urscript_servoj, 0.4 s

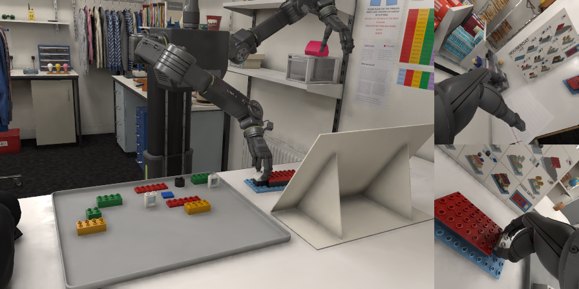R joints 88 13 -121 94 46 -70 116, 533 -25 43, 1 0 -100, 96 -27 1, 26, tips 12 19 104, 18 57 105, 5 57 105, -9 36 47, -18 35 42. L joints -17 124 36 107 103 -63 39, 496 299 425, 0 0 -100, -100 0 0, 81, tips 13 10 103, 18 -89 104, 3 -89 105, -11 -90 102, -24 -88 86. Torso joints 888. Base. Camera 1326 -808 471, -76 58 -29, 59 81 5
servoj([1.5390, 0.2266, -2.1082, 1.6334, 0.8046, -1.2245, 2.0171]) # right
rq_move(174) # right
set_thumb([0.012, 0.019, 0.104]) # right
set_index([0.018, 0.057, 0.105]) # right
set_middle([0.005, 0.057, 0.105]) # right
set_ring([-0.009, 0.036, 0.047]) # right
set_little([-0.018, 0.035, 0.042]) # right
servoj([-0.2983, 2.1655, 0.6343, 1.8754, 1.7983, -1.1074, 0.6864]) # left
rq_move(0) # left
set_thumb([0.013, 0.010, 0.103]) # left
set_index([0.018, -0.089, 0.104]) # left
set_middle([0.003, -0.089, 0.105]) # left
set_ring([-0.011, -0.090, 0.102]) # left
set_little([-0.024, -0.088, 0.086]) # left
set_torso([0.888])
set_base([0.000, 0.000, 0.0000])

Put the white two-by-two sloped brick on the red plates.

servoj([1.5301, 0.2220, -2.1102, 1.6220, 0.8064, -1.2193, 2.0120]) # right
rq_move(222) # right
set_thumb([0.017, 0.056, 0.087]) # right
set_index([0.017, 0.037, 0.098]) # right
set_middle([0.005, 0.039, 0.097]) # right
set_ring([-0.009, 0.036, 0.046]) # right
servoj([-0.3071, 2.1718, 0.6369, 1.8631, 1.8034, -1.1047, 0.6797]) # left
set_torso([0.887])
set_base([0.000, 0.000, 0.0001])
